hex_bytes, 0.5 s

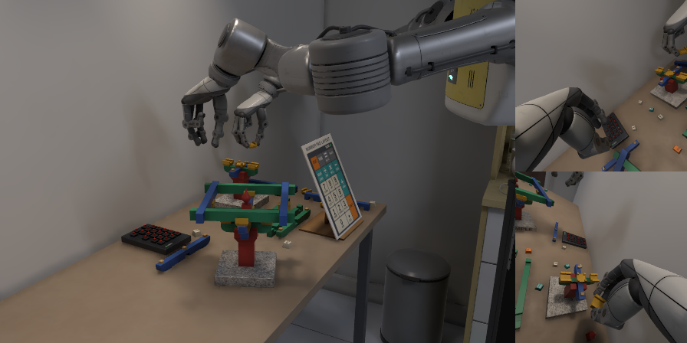R -20 338 1411, 0 100 -1, -91 0 -40, 19, tips 15 32 134, 26 67 136, 7 67 135, -11 47 60. L -109 245 1050, 1 100 0, 81 -1 -59, 25, tips 15 -30 134, 26 -71 136, 7 -72 136, -11 -43 71. Base. Camera 1288, 0 29 96, 100 0 0

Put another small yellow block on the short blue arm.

97E99C7DE7F67FAC8FF52800800800800800800800800800800800800800800800800800800C12800800800800800800800800800800800800800800800
